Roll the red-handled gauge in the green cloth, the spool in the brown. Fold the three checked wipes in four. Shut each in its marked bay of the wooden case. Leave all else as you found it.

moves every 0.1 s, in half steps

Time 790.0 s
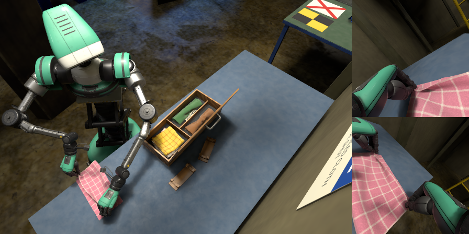C555 R369805366512599492469496405000t518546625i516557627m504543624r487547622l472549610e290755421 L414805316478586455538551578000t513453622i523453625m504454625r488453622l473451609e468747428

hold
hold
hold
hold
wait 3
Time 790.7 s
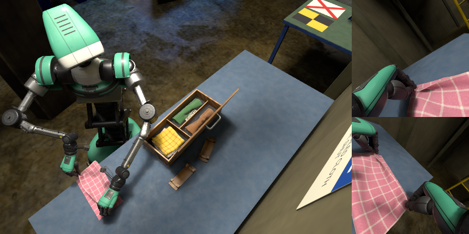C555 R369805366512599492469496405000t519547625i516556627m504542623r487547622l472549610e290755421 L414805316478586455538551578000t513453622i523453625m504454625r488453622l473451609e468747428

hold
hold
hold
hold
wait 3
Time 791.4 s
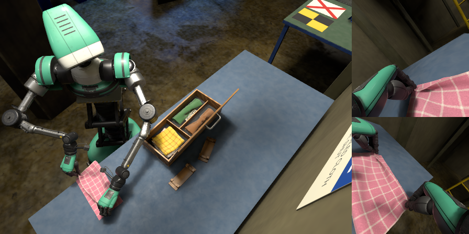C555 R369805366512599492469496405000t519546625i516556627m504543623r487547622l472549610e290755421 L414805316478586455538551578000t513453622i523453625m504454625r488453622l473451609e468747428

hold
hold
L500500500502500499500
hold
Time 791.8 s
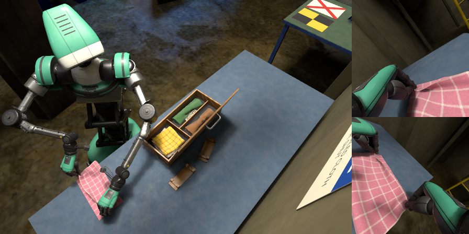C555 R369805366512599492469496405000t519547625i516556627m504543624r487547622l472549610e290755421 L414805316478587455538550578000t513453622i523453625m504454625r488453622l473451609e468747427

hold
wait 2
R500500500
hold
hold
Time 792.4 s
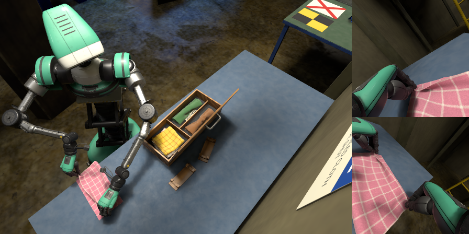C555 R369805366512599492469496405000t519547625i516556627m504543624r487547622l472549610e290755421 L414805316478587455538550578000t513453622i523453625m504454625r488453622l473451609e467747427

hold
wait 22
R497500497 L498500501
R495502494 L497502500
R491504492
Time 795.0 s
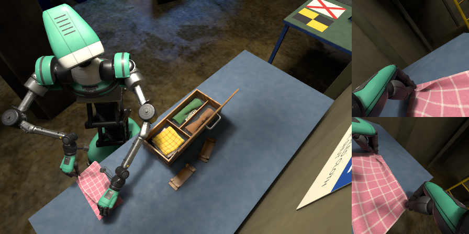C555 R369806365512599492469496405000t519547625i516556627m504543624r487547622l472549610e290755421 L414805316478587455538550578000t513453622i523453625m504454625r488453622l473451609e467747427

R492504493 L497502500
hold
R499500498
R500498500
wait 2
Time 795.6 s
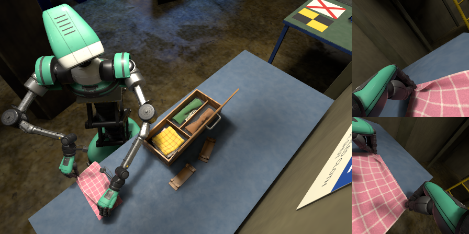C555 R368806364512599492469496405000t519547625i516556627m504543624r487547622l472549610e290755421 L414805316478587455538550578000t513453622i523453625m504454625r488453622l473451609e467747427

hold
Rt498520492m500499499 Lt504486494m501505497
Rt497510495i504487496m500505500r500505500l499505500 Lt503495497i498504498m500499499r499495500l499495500
Rt496493499i505500498m499514501r500510500l499512500 Lt502509501i498491501m499488502r499485501l498487501
Rt496487499i503509499m500523503r500520502l500518500 Lt502518502i499487501m500486501r500483500l499484501
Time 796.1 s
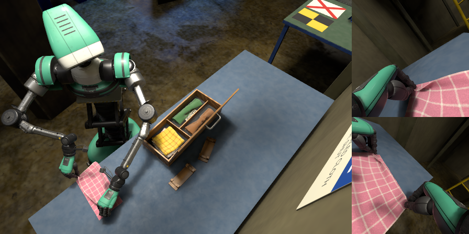C555 R368806364512599492469496405000t521545625i519556627m504548624r487551621l472553610e290755421 L414805316478587455538550578000t513454622i522452625m503451625r487448622l472446610e467747427

Rt494482499i502511498m500518501r500514500 Lt503520502i499482501m499484500l500490500
Rt496484499l501507500 Lt504519502i499482499m501490499r501493499l501495499
Rt499492500i501504499r500502499l501503500 Lt500506501i499491499l501496499
Ri500500501 Li500498499r500499500
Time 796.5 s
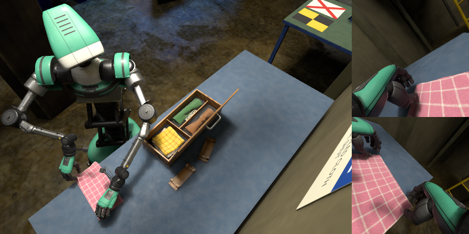C555 R368806364512599492469496405024t515527624i521566625m504566625r487565622l472567610e290755421 L414805316478587455538550578026t516475624i521432625m504435625r488434621l472435609e467747427

R500500500i500499501r500501500 Lt499497500i500502500
R499500498 L499500498
L497500497
R496498498 L495498497
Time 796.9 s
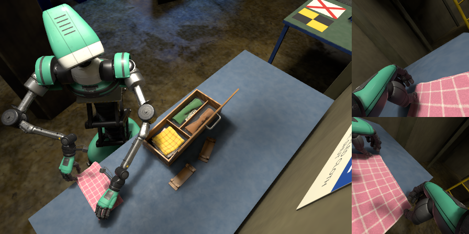C555 R368806364512599492469496405023t515528624i521565626m504566625r487566622l473568610e290755421 L413805315478587455538550578023t515472625i521434625m504435625r488434622l473432609e466747427

R495498497 L495498497
R493500495 L495500497
R493500495 L495500497
R493500495 L493500495
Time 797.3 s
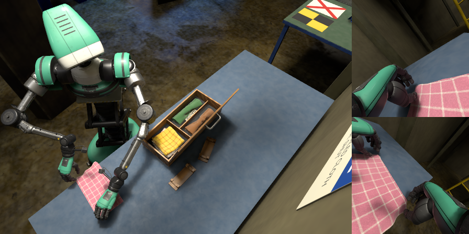C555 R367806363512599492469496405023t515528624i521565626m504566625r487566622l473568610e289755422 L412805315478587455538550578022t515472625i521434625m504435625r488434622l473432609e465747426

R495498497 L495498497
R495498497 L495498497
hold
R499500498
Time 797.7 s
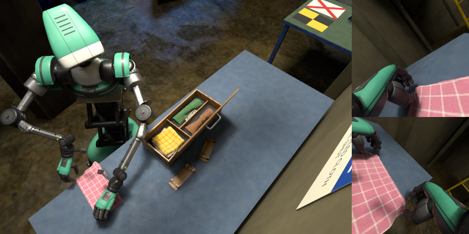C555 R366806362512599492469496405023t515528624i521565626m504566625r487566622l473568610e288754422 L411805314478587455538550578022t515472625i521434625m504435625r488434622l473432609e464746425

hold
hold
L500500500
R499498498 L497498497498500501500
R493496495 L493496495
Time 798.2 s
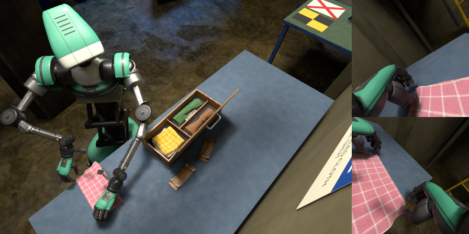C555 R365806362512599492469496405023t515528624i521565626m504566625r487566622l473568610e288754422 L411805313478586455538550578022t515472625i521434625m504435625r488434622l473432609e463746425

R487490490 L487492490496498501500
R484484487 L482486487494498502500
R482474484 L479478484494496502500
R481464482 L478464482494496502500
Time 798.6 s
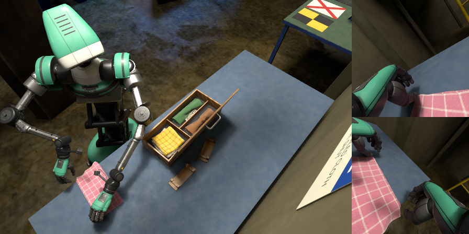C555 R362802359512599492469496405023t515528624i521565626m504566625r487566622l473568610e287753422 L407801310478584451536554577022t515472625i521434625m504435625r488434622l473432609e460749425

R483454485498498501500 L482456487494496502500
R488448492497496503500e489474499 L488448494495498504500
R496446498493492503500e489474499 L492448506495496504500
R501446502490490503500e488478502 L494448515
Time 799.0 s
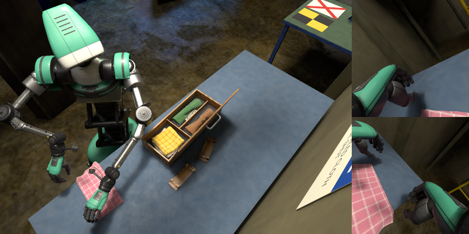C555 R360792357511599489473492404023t515528624i521565626m504566625r487566622l473568610e284748422 L405791310477582448532557576022t515472625i521434625m504435625r488434622l473432609e461750426

R504452505487490503500e488484502 L497454525497496500500
R505454503488490502500 L498452530497498503500
R504464505491492502500 L501464530497498503500
R505470503494494502500 L503470526e528498516
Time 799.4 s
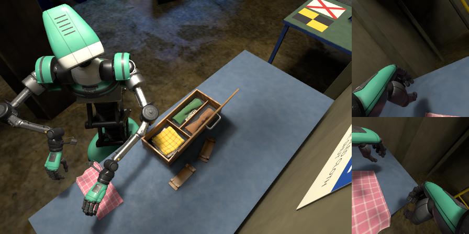C555 R361783357510598482479485403023t515528624i521565626m504566625r487566622l473568610e282745423 L404782315478581446531559575022t515472625i521434625m504435625r488434622l473432609e468753430

R505480503496496501500 L502482522
R504488502496498501500 L501488514
R501494502 L501496507500500500500
hold
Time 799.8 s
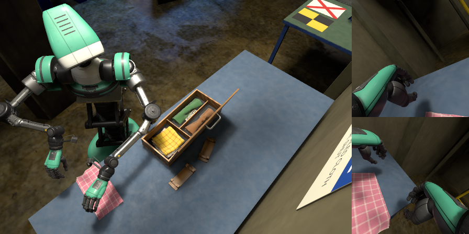C555 R362781358510597480480482404023t515528624i521565626m504566625r487566622l473568610e282744422 L405780318478581446531559575022t515472625i521434625m504435625r488434622l473432609e471753431

hold
hold
R501500504497498500500t500494500i500506499m500506500r500507500l500506500 L501498507t500505500i500495500m500494500r500494500l500494500
R502498506494494499500t500489500i500512499m500511500r500511500l500511500 L501498517498500501500t500511500i500489500m500488500r500489500l500489500
R506498511489488499500t500485501i500516500m500515501r500515500l500515500 L501498533494500502500t500516500i500485500m500484500r500488500l500485500
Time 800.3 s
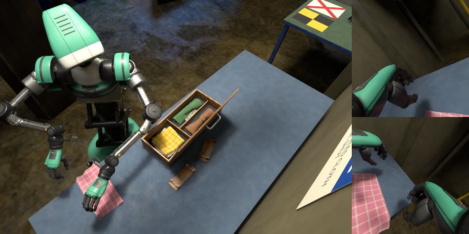C555 R362781358511597478483480404038t515521624i521573625m504573625r487574622l473576610e281744423 L405780320477580445530560574036t515479625i521427625m504427625r488427622l473424609e472754432

R510496512482484499500t500489500m500511500 L501498546493500503500i500488500r500489500l500489500
R511494517476482499500i500506500m500506500l500506499 L504496559491500505500r500493500
R512494518473480499500 L504494566491500505500
R514496520472478500500t500499500 L504494569490500503500
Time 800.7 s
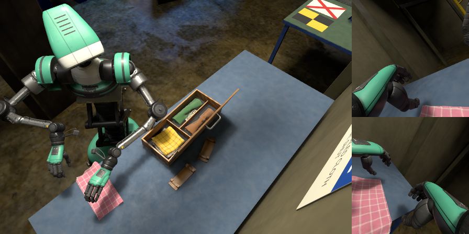C555 R365779361515592463496464407054t515512624i521582625m504582625r487582622l473584609e277746427 L405779332475576440528565570055t515488625i521418625m504418625r488418622l473416609e478762441

R515496519472476500500 L504494569490500503500
R515496519472476500500 L504496569489500506500
R514494520472476497500 L504498569489500506500e525528557
R514494520472476497500 L504498569490502503500e524524558
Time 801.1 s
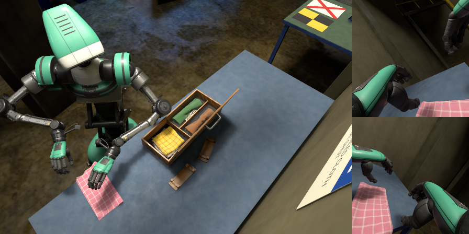C555 R368778364524583449511446417055t515512624i521582625m504582625r487582622l473584609e272747432 L406778346473570434526571565055t515488625i521418625m504418625r488418622l473416609e483769453

R514496520473478499500 L503496570490502503500e521524560
R514496517470478498500 L503496570489500506500e516526561
R512496518470476498500 L504498569489500506500e513524564
R512496518473476499500 L504498569491500505500
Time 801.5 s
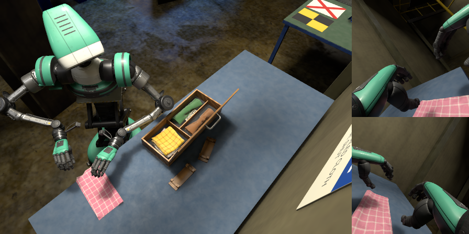C555 R371777368534571438523430432055t515512624i521582625m504582625r487582622l473584609e269749438 L407777360471564429524577559055t515488625i521418625m504418625r488418622l473416609e487774466

R511494517473478499500 L504496569490500503500
R511498514473480499500 L503498562491500505500
R510498512477482498500 L503498552493502503500
R508498509484486500500 L502500537494502502500
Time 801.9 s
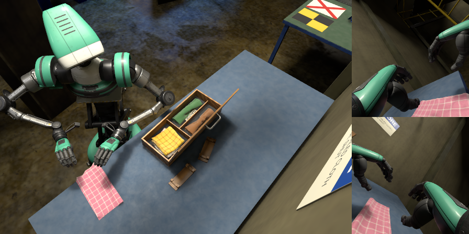C555 R374776371543559432530420449055t515512624i521582625m504582625r487582622l473584609e266751442 L407775372469559425523581554055t515488625i521418625m504418625r488418622l473416609e488777479

R505498506490492500500 L502500524496500501500
hold
hold
hold
L498500501
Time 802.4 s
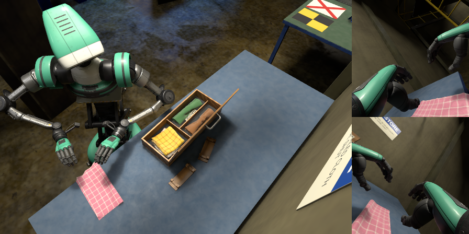C555 R374776371545558431532418452055t515512624i521582625m504582625r487582622l473584609e266751442 L407775374469557424522582553055t515488625i521418625m504418625r488418622l473416609e488778482

hold
B499497503
B498491508
B497484515
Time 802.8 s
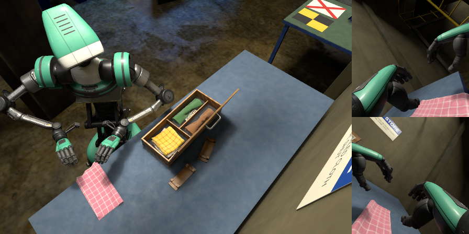C555 R374776371545558432533418452055t515512624i521582625m504582625r487582622l473584609e265751442 L407776375469557424521582553055t515488625i521418625m504418625r488418622l473416609e487778484

B496477521
B494471527
B493465532
B493460538
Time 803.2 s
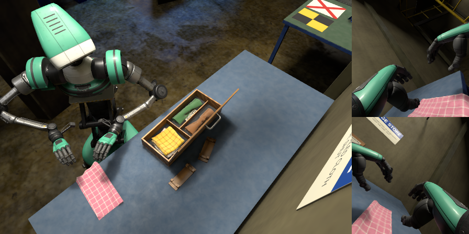C555 R371775372551558436536418455055t515512624i521582625m504582625r487582622l473584609e258751434 L404775379476557422517582555055t515488625i521418625m504418625r488418622l473416609e476778493

B492455542
B491451546
B491447549
B491445552
